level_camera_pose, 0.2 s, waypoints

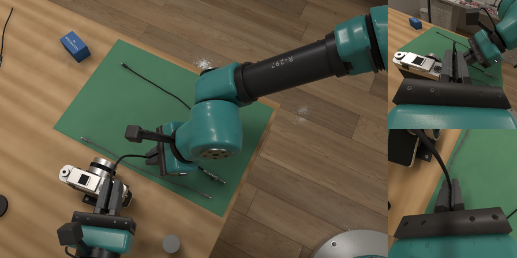R -78 666 204, -60 80 1, -12 -10 99, 3. L -139 579 123, 11 7 99, 99 0 -11, 6. Camera 712, 0 93 38, 100 0 0
R481666301440580501488490599003 L465645281511507599599500489006

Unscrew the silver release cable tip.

R481666301439579501488490599000 L465644281511507599599500489000
